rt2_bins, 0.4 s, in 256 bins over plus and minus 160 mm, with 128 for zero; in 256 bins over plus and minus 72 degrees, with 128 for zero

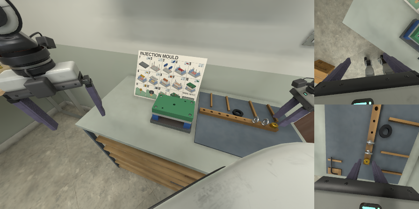R 193 -693 86, 0 1 -100, 75 -66 -1, 42. L 436 115 223, 0 0 -100, 0 -100 0, 128. Base. Camera 145 -33 490, 65 -28 -70, -39 -92 0

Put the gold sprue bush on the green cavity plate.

0 126 124 123 128 128 128 172 128 128 128 128 128 128 0 128 128 128
